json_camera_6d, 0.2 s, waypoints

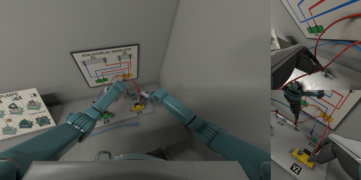R 47 95 708, -24 70 68, -34 -71 61, 0, tips 15 36 124, 17 56 126, 7 44 71. L -194 36 756, 6 46 89, 97 20 -17, 0, tips 16 -37 124, 16 -58 126, 6 -44 72. Base. Head 0 49. Camera 689, 0 -66 -75
{"right": {"position": [0.047, 0.095, 0.708], "rotation": [-0.911, 0.083, -0.404, -0.338, -0.713, 0.615], "gripper": 0.000, "thumb": [0.015, 0.036, 0.124], "index": [0.017, 0.056, 0.126], "middle": [0.007, 0.044, 0.071]}, "left": {"position": [-0.194, 0.036, 0.756], "rotation": [0.254, -0.866, 0.430, 0.965, 0.201, -0.166], "gripper": 0.000, "thumb": [0.016, -0.037, 0.124], "index": [0.016, -0.058, 0.126], "middle": [0.006, -0.044, 0.072]}, "base": [0.000, 0.000, 0.000], "head": [0.000, 0.852]}

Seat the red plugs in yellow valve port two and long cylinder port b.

{"right": {"position": [0.049, 0.102, 0.715], "rotation": [-0.913, 0.083, -0.400, -0.337, -0.705, 0.624], "gripper": 0.000, "thumb": [0.015, 0.045, 0.122], "index": [0.018, 0.046, 0.123], "middle": [0.007, 0.044, 0.071]}, "left": {"position": [-0.193, 0.043, 0.761], "rotation": [0.253, -0.862, 0.440, 0.966, 0.198, -0.168], "gripper": 0.000, "thumb": [0.016, -0.044, 0.122], "index": [0.017, -0.050, 0.123], "middle": [0.006, -0.043, 0.072]}, "base": [0.000, 0.000, 0.000], "head": [-0.002, 0.851]}
